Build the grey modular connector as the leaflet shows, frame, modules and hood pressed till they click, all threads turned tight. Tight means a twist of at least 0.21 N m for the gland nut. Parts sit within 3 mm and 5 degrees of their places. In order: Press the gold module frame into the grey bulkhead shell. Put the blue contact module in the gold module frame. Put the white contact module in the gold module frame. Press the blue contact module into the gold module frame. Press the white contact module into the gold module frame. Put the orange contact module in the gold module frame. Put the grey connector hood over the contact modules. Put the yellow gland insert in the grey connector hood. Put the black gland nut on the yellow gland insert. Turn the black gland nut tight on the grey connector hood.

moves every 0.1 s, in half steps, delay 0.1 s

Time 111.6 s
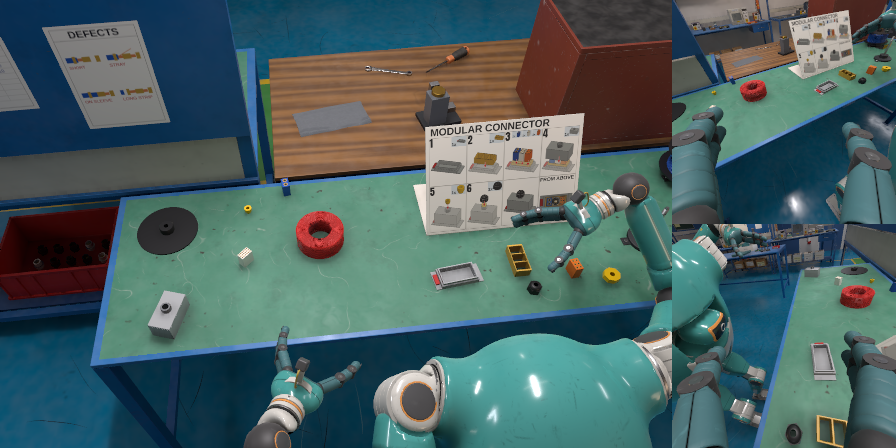C551 R613750442414539468469510595126t500425646i512574647m488574647e697778419 L491740370529540587592513463126t500575645i512426647m488426647e513754268

hold
R500494500 L500494500e491516503
R501478498502500501500e509470497 L501482498502500501500e470534516
R499462498e513448491 L499468498e457538525
R501450498502500501500e509436490 L499454496502500501500e450524529
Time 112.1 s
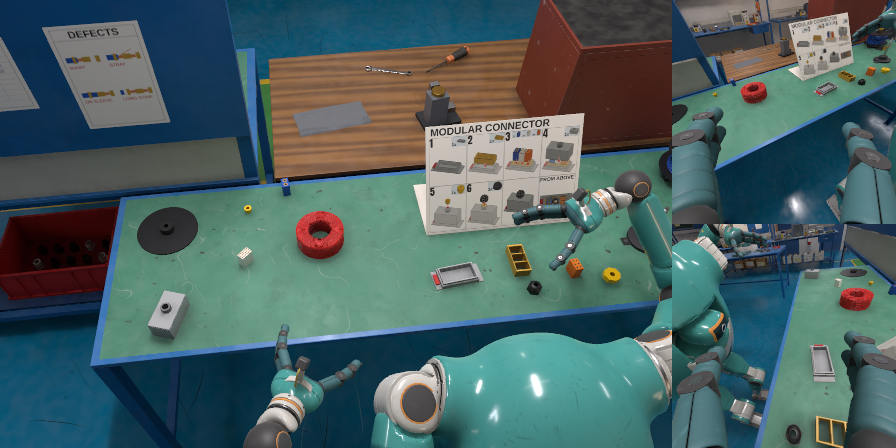C551 R613747442414539468469509595126t500425646i512574647m488574647e698776419 L491737370529539587592514464126t500575645i512426647m488426647e510758269

R501440498e506430493 L501444496e445508530
R501446498e503438490 L501450498e453498524
R500454500500500500500e500444487 L501456498500500500500e460492522
R500458500502500501500e498446485 L501458498e465492521
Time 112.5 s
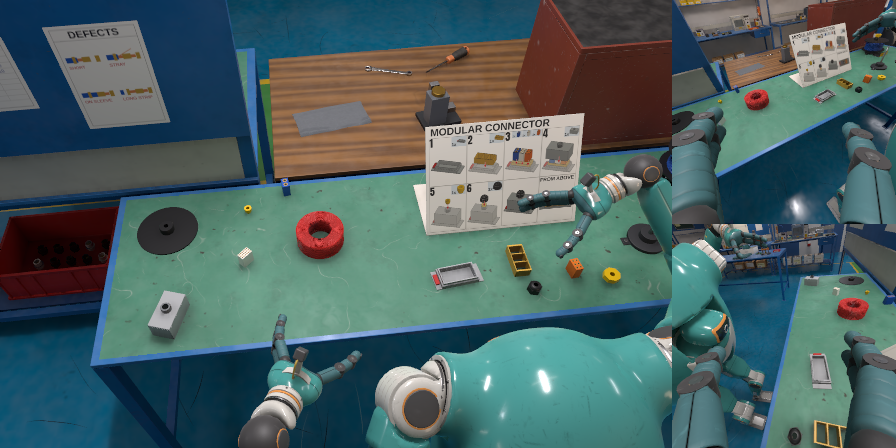C551 R613734442414539469469508595126t500425646i512574647m488574647e699762417 L491725369529538588592514464126t500575645i512426647m488426647e499760275

R501458498e497446482 L500460500e462490522
R500462500e495446482 L500462500500500500500e459490525
R499470502498500499500e491452481 L499466502e455492533
R499484504496500499500e488460476 L499476504496500499500e456496537
